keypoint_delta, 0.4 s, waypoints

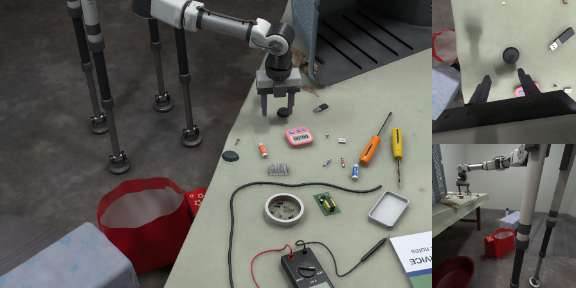R 128 1015 1239, 1 100 0, 100 -1 5, 58. Camera 1736, -2 67 74, 100 4 0

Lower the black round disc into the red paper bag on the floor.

R522517533501500500501500500
